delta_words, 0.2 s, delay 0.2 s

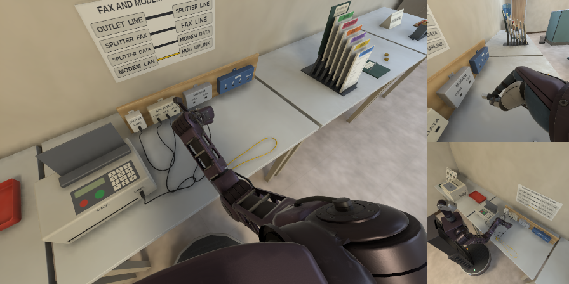R -52 503 497, -30 69 65, 91 0 42, 1, tips 12 28 105, 14 45 106, 5 38 53, -9 35 47, -18 35 42. Base. Head -19 55. Camera 656, 0 82 57, 100 0 0

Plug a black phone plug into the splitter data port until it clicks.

R right 0 tipaway 0 close 1t502520493i504480491m500499501r500500500l500500500 B513384628
